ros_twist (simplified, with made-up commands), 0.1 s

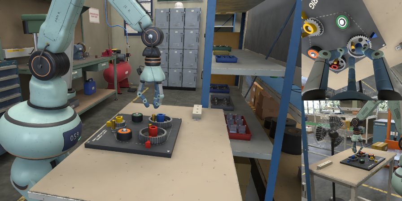R 393 10 104, 0 0 -100, 95 33 0, 24, tips 0 -20 147, 17 10 146, -17 10 147. Base. Camera 573 -834 359, -21 94 -27, 98 22 0

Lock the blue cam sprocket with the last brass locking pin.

twist: {linear: {x: -0.096, y: -0.006, z: 0.167}, angular: {x: 0.00, y: 0.00, z: 0.00}}
gripper: {position: 0.024}
thumb: {thumb_x: 0.000, thumb_y: 0.000, thumb_z: 0.000}
index: {index_x: 0.000, index_y: 0.000, index_z: 0.000}
middle: {middle_x: 0.000, middle_y: 0.000, middle_z: 0.000}
cmd_vel: {linear: {x: 0.000, y: 0.000}, angular: {z: 0.00}}
